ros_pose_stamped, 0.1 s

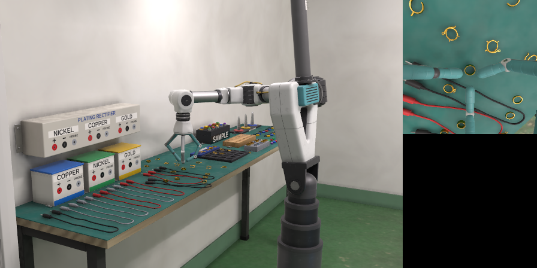R 555 -42 13, 0 0 -100, -100 -8 0, 26, tips 0 -19 168, 17 10 167, -16 10 168. Base. Camera -594 1526 542, 55 -81 -19, -83 -56 0
pose: {position: {x: 0.5548, y: -0.0420, z: 0.0127}, orientation: {x: 0.733, y: -0.680, z: 0.001, w: 0.001}}
gripper: {position: 0.0256}
thumb: {thumb_x: 0.0000, thumb_y: -0.0193, thumb_z: 0.1676}
index: {index_x: 0.0168, index_y: 0.0095, index_z: 0.1675}
middle: {middle_x: -0.0163, middle_y: 0.0096, middle_z: 0.1675}
base: {forward: 0.0000, left: 0.0000, turn_left: 0.000}

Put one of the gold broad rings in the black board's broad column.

pose: {position: {x: 0.5545, y: -0.0416, z: 0.0093}, orientation: {x: 0.733, y: -0.680, z: 0.001, w: 0.000}}
gripper: {position: 0.0254}
thumb: {thumb_x: 0.0000, thumb_y: -0.0195, thumb_z: 0.1676}
index: {index_x: 0.0167, index_y: 0.0095, index_z: 0.1676}
middle: {middle_x: -0.0168, middle_y: 0.0092, middle_z: 0.1674}
base: {forward: 0.0000, left: -0.0001, turn_left: 0.000}
